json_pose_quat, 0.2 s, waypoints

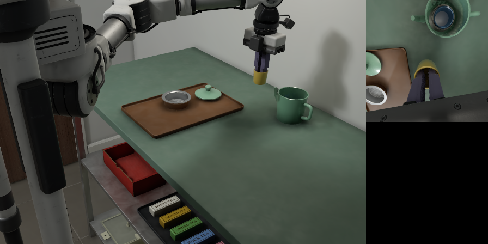R 839 0 159, 0 0 -100, 2 -100 0, 8. Base. Camera -69 -677 628, 58 65 -50, 75 -66 1
{"arm": {"position": [0.839, 0.000, 0.159], "rotation": [0.000, 1.000, 0.012, -0.001], "gripper": 0.008}, "base": [0.000, 0.000, 0.000]}

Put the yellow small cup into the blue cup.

{"arm": {"position": [0.884, -0.032, 0.156], "rotation": [-0.005, 1.000, -0.023, 0.002], "gripper": 0.010}}
